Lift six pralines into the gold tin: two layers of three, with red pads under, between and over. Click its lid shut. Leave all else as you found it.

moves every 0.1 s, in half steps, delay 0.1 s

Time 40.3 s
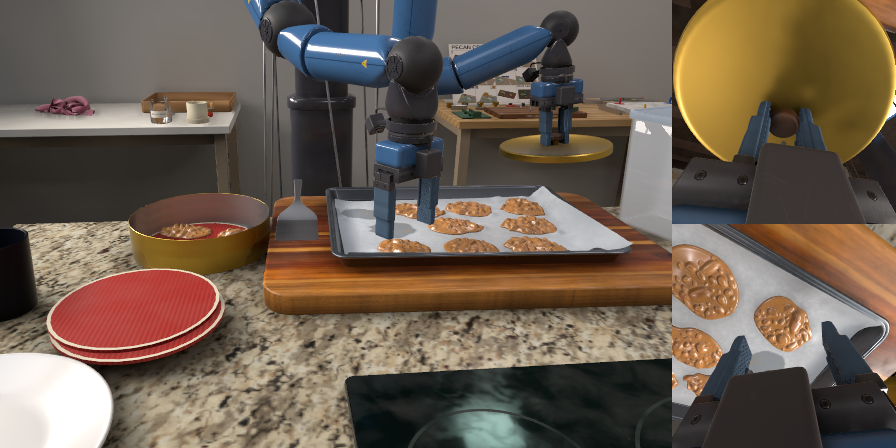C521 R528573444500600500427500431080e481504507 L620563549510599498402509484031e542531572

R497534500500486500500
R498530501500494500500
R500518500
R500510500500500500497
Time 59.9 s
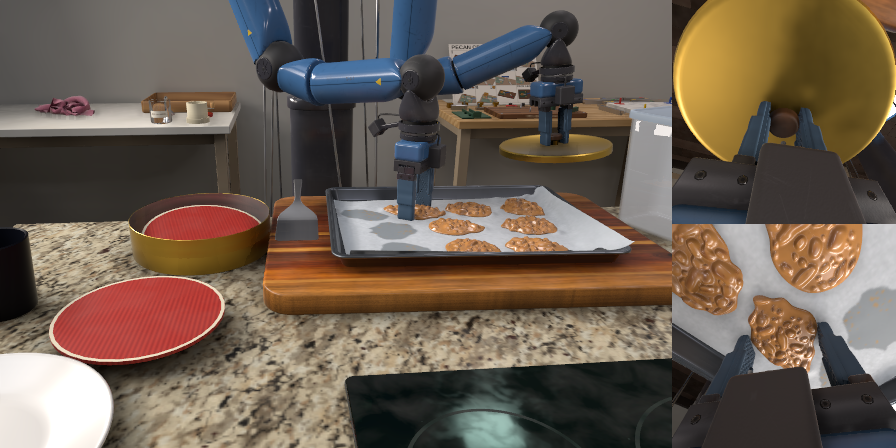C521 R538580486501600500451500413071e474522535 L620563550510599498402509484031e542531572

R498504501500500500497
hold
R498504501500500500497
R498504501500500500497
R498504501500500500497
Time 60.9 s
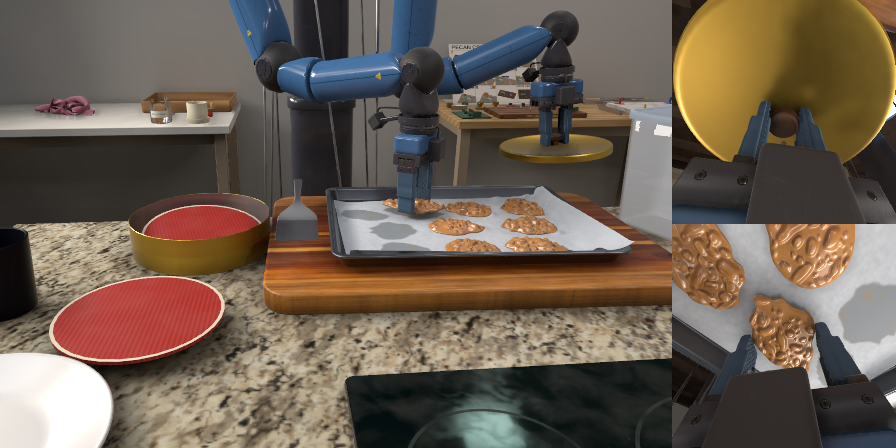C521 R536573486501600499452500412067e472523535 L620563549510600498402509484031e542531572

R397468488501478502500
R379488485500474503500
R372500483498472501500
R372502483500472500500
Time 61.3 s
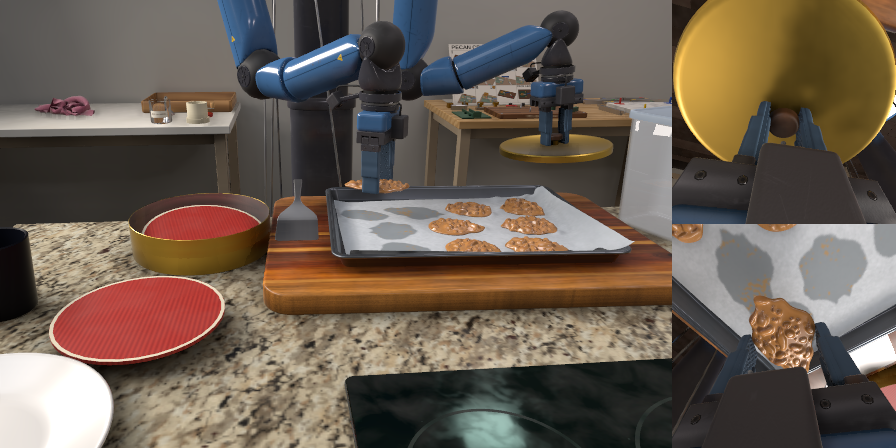C521 R517568483500600499465500406066e462527539 L620563550510599498402509484031e542531572

R374502481501472502500
R374502481500472503500
R374502484500472503500
R372502483500472503500
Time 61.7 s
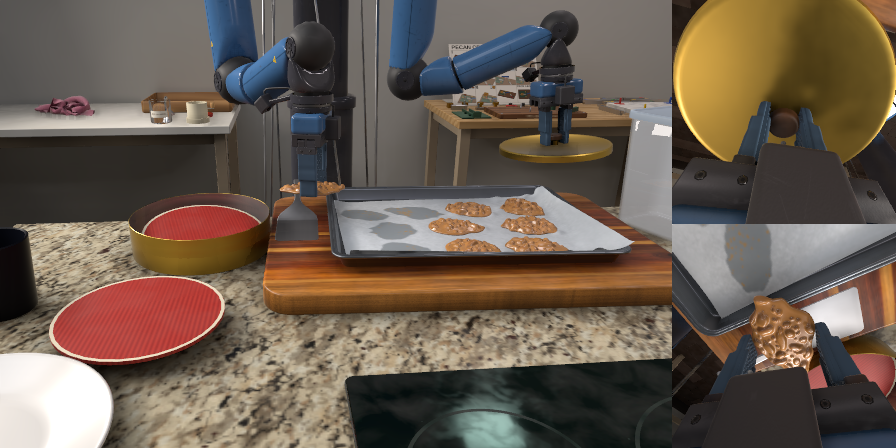C521 R489568479501600500486500401066e450530546 L620563549510599498402509484031e542531572

R372502483498472501500
R372502483500472500500
R372502483500472503500
R377502482500474503500
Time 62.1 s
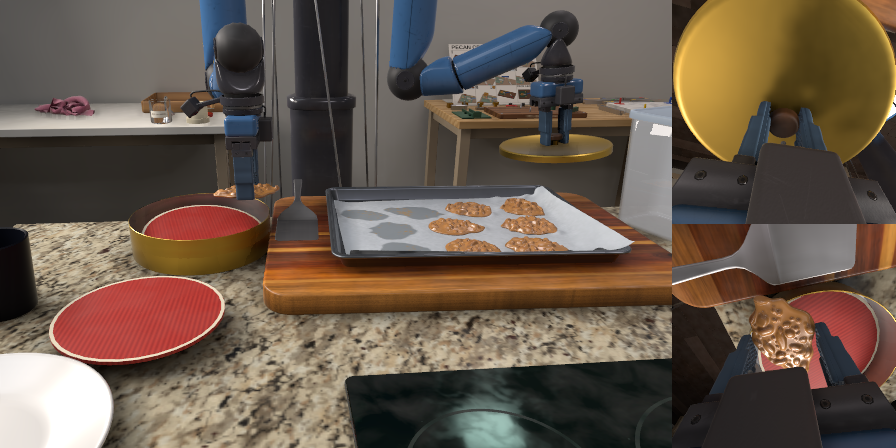C521 R458568475501600500510500400066e443531551 L620563550510599498402509484031e542531572

R398500485500478503500
R424500489500484503500
R455500495500490503500
R483500498
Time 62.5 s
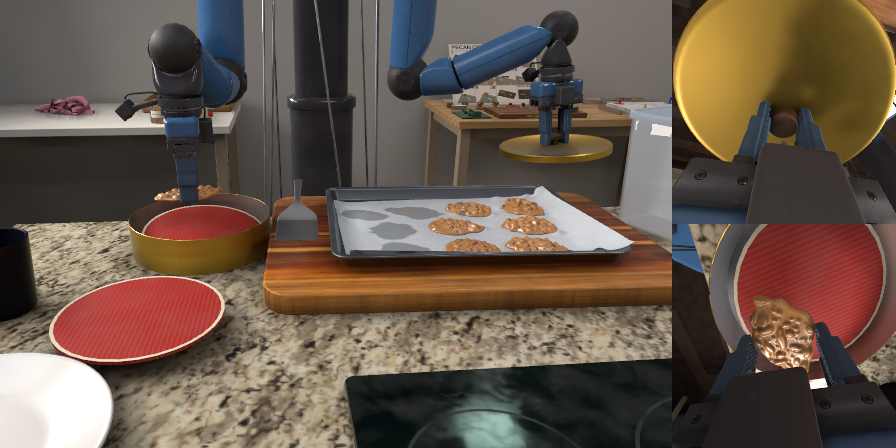C521 R438568472501600500524500403066e441531550 L620563549510599498402509484031e542531572

R497500500
hold
hold
R500518497
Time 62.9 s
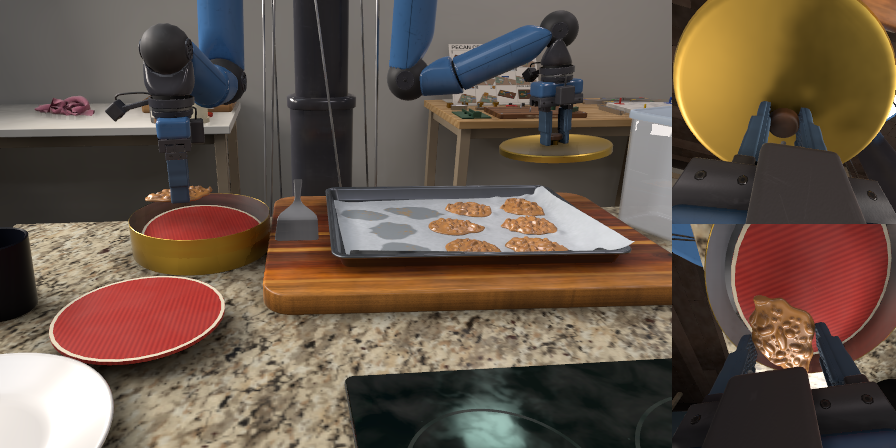C521 R437568472500600500525500403066e441531550 L620563549510599498402509484031e542531572

R502542496
R502548499
R500538500
R500522500
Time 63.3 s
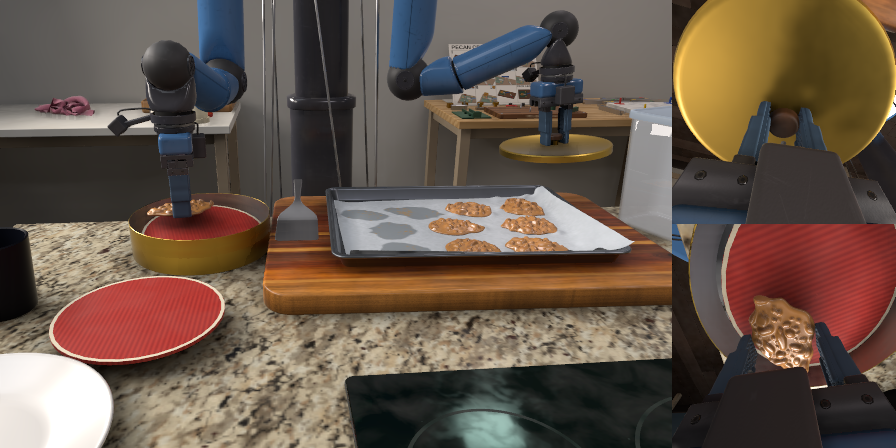C521 R437577472500600500525500403066e442531551 L620563549510599498402509484031e542531572

R500508500
hold
hold
R498504501
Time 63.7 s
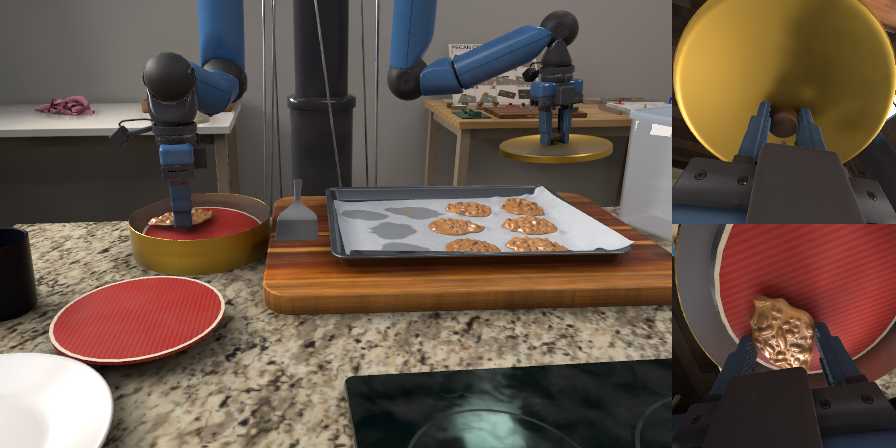C521 R437579472500600500525500403066e442531551 L620563549510599498402509484031e542531572

R497510503
R498512504
R500510503500500500509
R498506501
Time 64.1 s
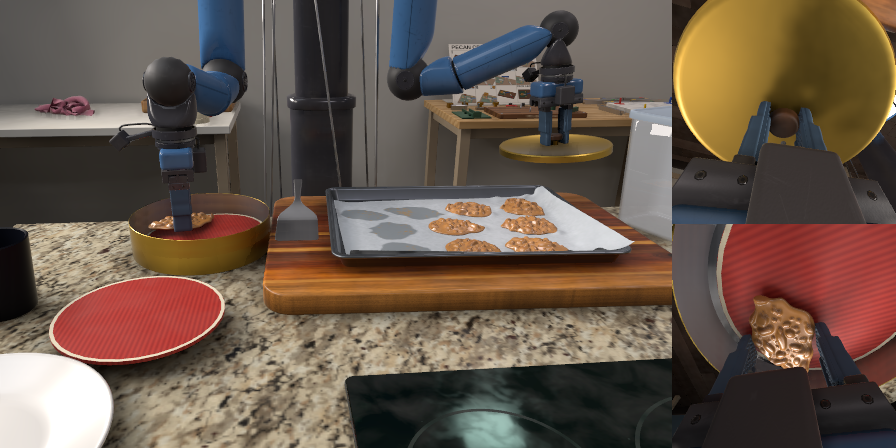C521 R437581472500600500525500403066e442531552 L620563549510599498402509484031e542531572

hold
hold
hold
hold
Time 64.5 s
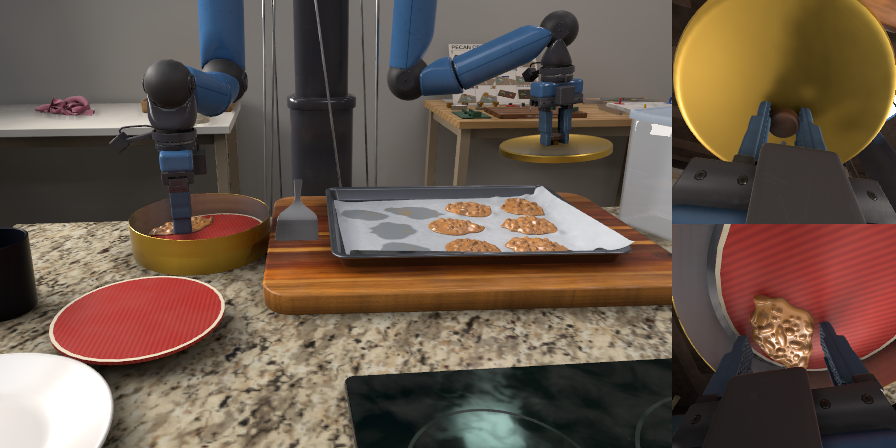C521 R437581472500600500525500403075e442531552 L620563549510599498402509484031e542531572

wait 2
R500470500
R507440499500500500511
R540434498500498500500
R576448498500496500500
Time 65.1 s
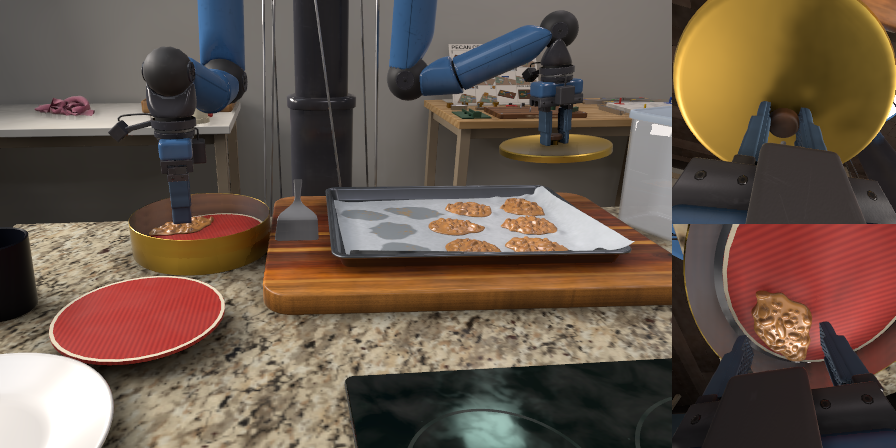C521 R439573472500600499525499403075e442531550 L620563549510599498402509484031e542531572

R604472498502496499500
R621492497502494499500
R628500496500494500500
R628502496500494500500
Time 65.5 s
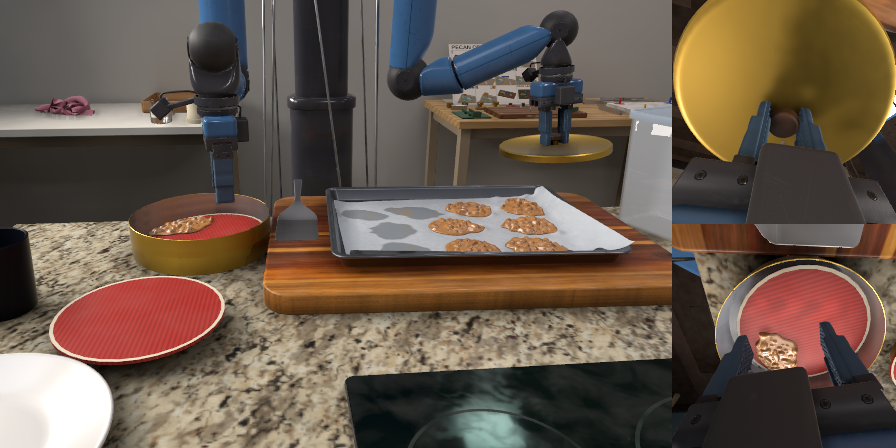C521 R462568471499600500529500404086e446530546 L620563550510599498402509484031e542531572

R628502496500494497500
R628502496500496497500
R628502496500496497500
R628502496500494497500
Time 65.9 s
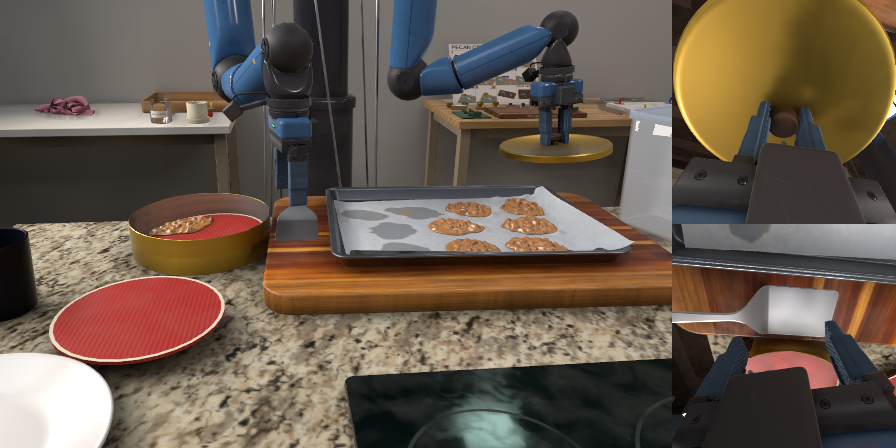C521 R490568470499600500533500406086e455527538 L620563549510599498402509484031e542531572

R631502497500494500500
R631502497500494500500
R630502495500494497500
R628502496500494497500
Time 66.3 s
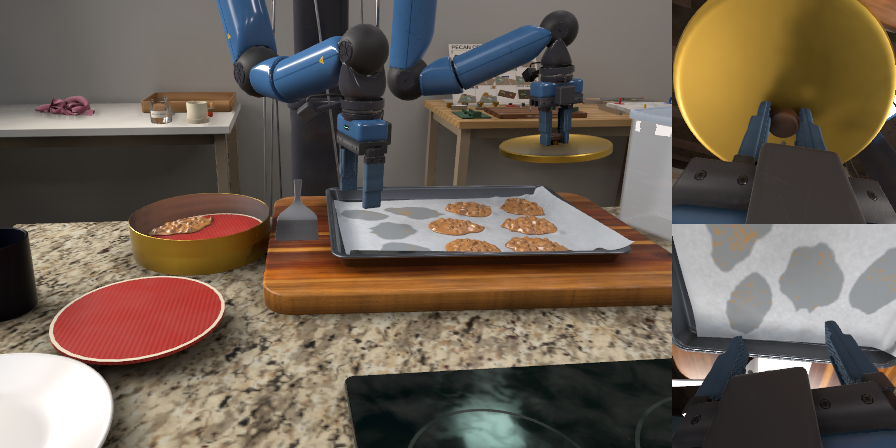C521 R519569469499600500537500407086e470521528 L620563549510599498402509484031e542531572

R627502497499494498500
R618500497499496498500
R596500497499496498500
R566500498
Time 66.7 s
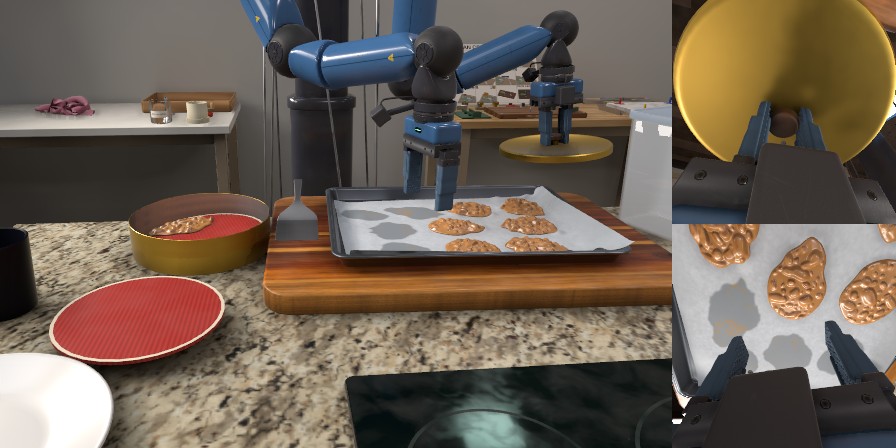C521 R546569468499600500541500409086e487509521 L620563549510599498402509484031e542531572

R533500499
R510500500
hold
hold
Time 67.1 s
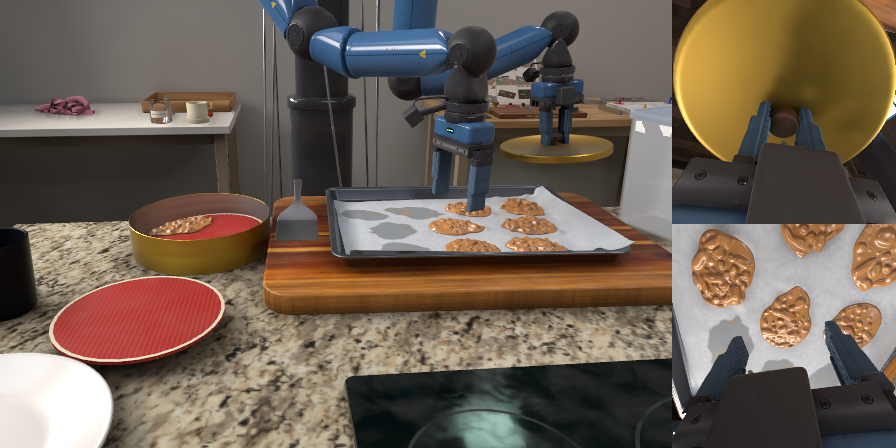C521 R552569468500600499541500409086e491506519 L620563549510599498402509484031e542531572

hold
hold
R499524496500500500497
R497546493
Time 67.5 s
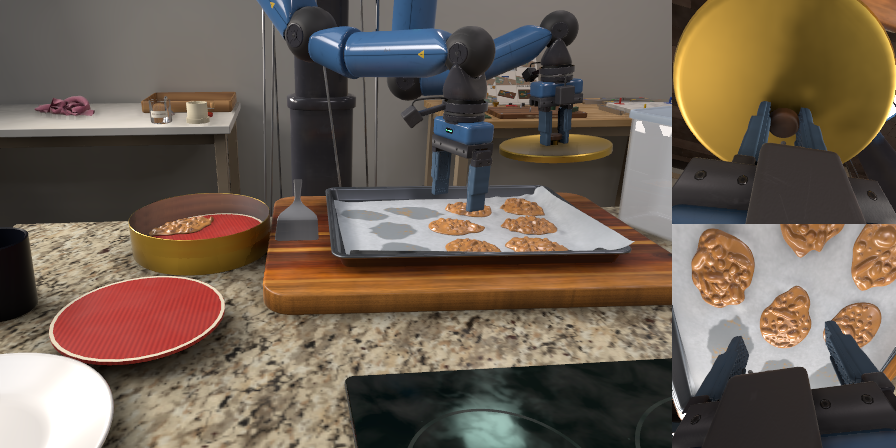C521 R552569468500600499541499409086e490506520 L620563549510599498402509484031e542531572

R496548495
R499538498
R500526500500500500497
R498512501
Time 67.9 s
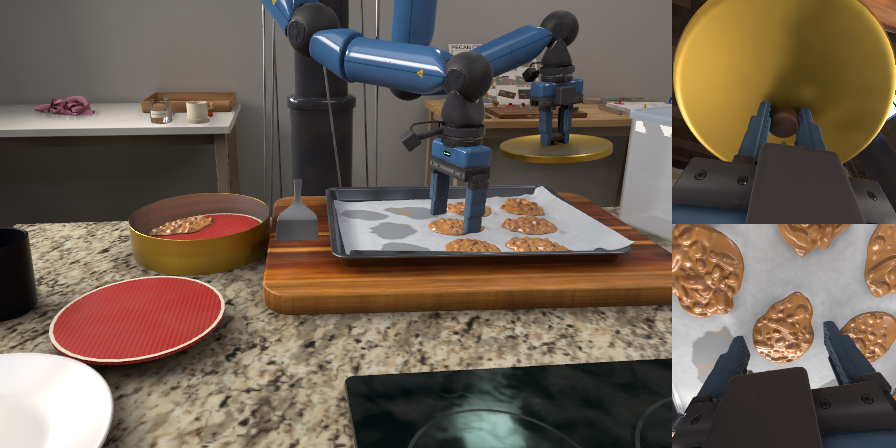C521 R552579467500600499541500409083e492504518 L620563549510599498402509484031e542531572

R498504501500500500497
hold
R500504500500500500497
R500502500
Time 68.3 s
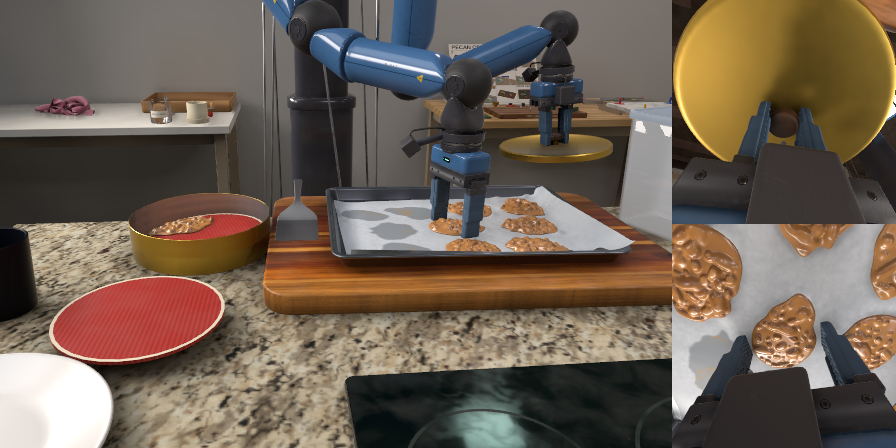C521 R551580467500600500541500409077e492503517 L620563550510599498402509484031e542531572

R500502500500500500497
hold
R500502500500500500497
hold
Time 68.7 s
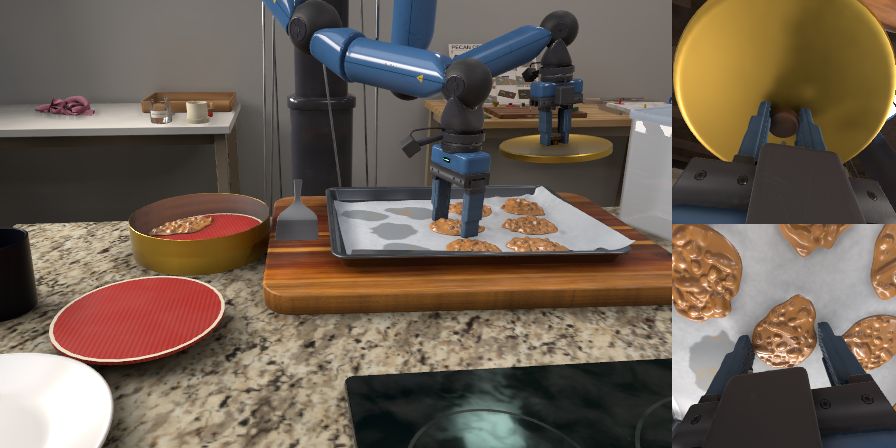C521 R552580467500600500541500409072e492503517 L620563550510599498402509484031e542531572

R498502501500500500497
hold
R500502500500500500497
hold
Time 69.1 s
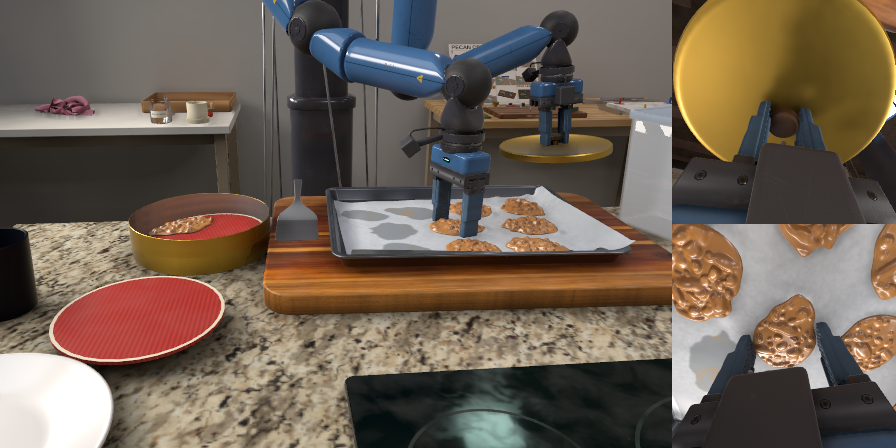C521 R552580467500600500541500409068e492503517 L620563550510599498402509484031e542531572

R498498501500500500497
R497476500
R492450499
R464440501500506500500
